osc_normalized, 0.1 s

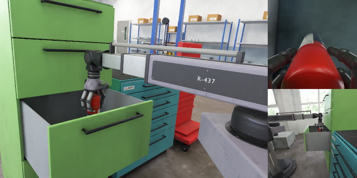R 550 -487 723, 0 0 -100, 50 86 0, 51, tips 19 -34 146, 18 34 146, -18 33 146, -18 -33 146. Camera 367 402 1047, -1 -97 -24, -100 0 7

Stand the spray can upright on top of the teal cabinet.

[0.002, -0.004, 0.061, 0.000, 0.000, 0.000, 0.42, 0.000, 0.000, 0.000, 0.000, 0.000, 0.000, 0.000, 0.000, 0.000, 0.000, 0.000, 0.000]
